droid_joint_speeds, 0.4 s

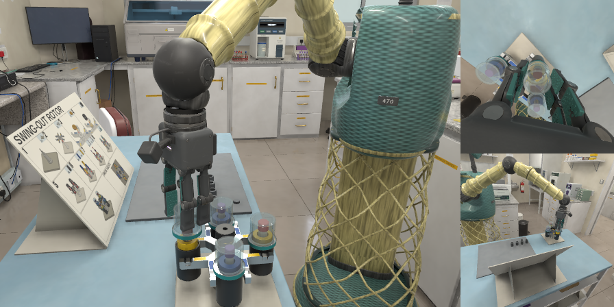R joints 123 0 -5 62 3 -61 23, 965 -273 175, 1 -2 -100, -47 -88 1, 42. Torso joints 679. Camera 1387 5 475, -84 -40 -37, -43 90 1

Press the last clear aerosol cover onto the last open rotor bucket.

[0.00, -0.04, -0.03, 0.07, -0.02, 0.11, 0.03, 0.71, 0.000]
